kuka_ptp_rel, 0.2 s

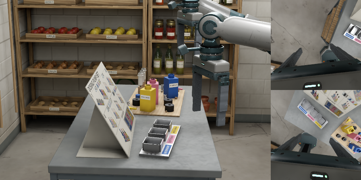R joints 118 37 -90 112 -63 97 -103, 500 -154 333, 0 0 -100, 0 -100 0, 128. L joints 107 42 -95 82 -79 98 -139, 675 312 254, 0 0 -100, 0 -100 0, 128. Torso joints 711. Base. Camera 1323 1401 679, -35 -90 -27, -93 36 0

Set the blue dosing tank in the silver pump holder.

R: PTP_REL {A1 0.60, A2 3.11, A3 -0.26, A4 1.86, A5 0.35, A6 0.52, A7 2.79}
R: GRIP(91.6)
L: PTP_REL {A1 0.03, A2 0.01, A3 0.01, A4 0.08, A5 0.01, A6 0.02, A7 0.08}
